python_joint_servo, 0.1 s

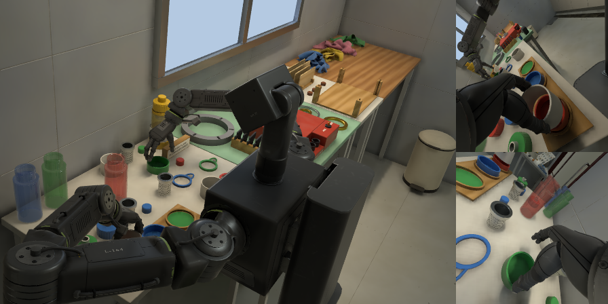R joints 96 56 -108 75 132 -62 -70, 560 -294 874, 0 1 -100, 26 97 1, 81, tips 12 -10 103, 20 89 104, 5 90 105, -8 34 56, -18 33 50. L joints 108 63 -114 134 107 -45 -29, 345 119 897, 0 1 -100, 0 100 1, 70, tips 13 2 105, 20 -81 105, 5 -80 106, -8 -35 47, -18 -35 43. Torso joints 635. Base. Camera -254 817 1736, 39 -77 -51, -85 -52 13
right.servo_j([1.673, 0.984, -1.878, 1.309, 2.309, -1.074, -1.222])
right.gripper.move(0.081)
right.move_thumb(0.012, -0.010, 0.103)
right.move_index(0.020, 0.089, 0.104)
right.move_middle(0.005, 0.090, 0.105)
right.move_ring(-0.008, 0.034, 0.056)
right.move_little(-0.018, 0.033, 0.050)
left.servo_j([1.882, 1.104, -1.993, 2.347, 1.870, -0.788, -0.508])
left.gripper.move(0.070)
left.move_thumb(0.013, 0.002, 0.105)
left.move_index(0.020, -0.081, 0.105)
left.move_middle(0.005, -0.080, 0.106)
left.move_ring(-0.008, -0.035, 0.047)
left.move_little(-0.018, -0.035, 0.043)
torso.move(0.635)
base.move(0.000, 0.000, 0.000)

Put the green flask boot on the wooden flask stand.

right.servo_j([1.618, 0.936, -1.861, 1.188, 2.330, -1.088, -1.300])
right.move_middle(0.005, 0.089, 0.105)
right.move_ring(-0.008, 0.034, 0.055)
right.move_little(-0.017, 0.033, 0.049)
left.servo_j([1.883, 1.105, -1.993, 2.348, 1.870, -0.788, -0.507])
left.gripper.move(0.056)
left.move_thumb(0.013, -0.016, 0.106)
left.move_index(0.019, -0.069, 0.106)
left.move_middle(0.005, -0.072, 0.105)
left.move_ring(-0.009, -0.036, 0.047)
left.move_little(-0.018, -0.034, 0.044)
